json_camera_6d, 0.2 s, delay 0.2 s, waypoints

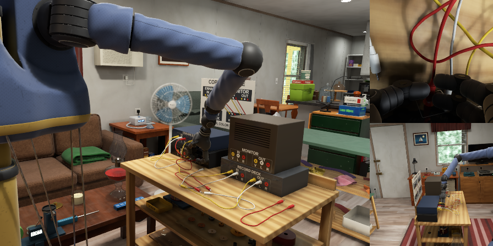R 61 206 1598, -23 82 53, -63 -54 56, 3, tips 0 -14 159, 15 12 159, -15 12 161. Base. Camera 1319, 3 -98 -18
{"arm": {"position": [0.061, 0.206, 1.598], "rotation": [-0.744, 0.204, -0.636, -0.629, -0.535, 0.563], "gripper": 0.003, "thumb": [0.000, -0.014, 0.159], "index": [0.015, 0.012, 0.159], "middle": [-0.015, 0.012, 0.161]}, "base": [0.000, 0.000, 0.000]}

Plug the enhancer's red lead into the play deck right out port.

{"arm": {"position": [0.055, 0.211, 1.597], "rotation": [-0.773, 0.211, -0.598, -0.601, -0.544, 0.585], "gripper": 0.013, "thumb": [0.000, -0.019, 0.158], "index": [0.015, 0.017, 0.160], "middle": [-0.015, 0.017, 0.160]}, "base": [0.000, 0.000, 0.000]}
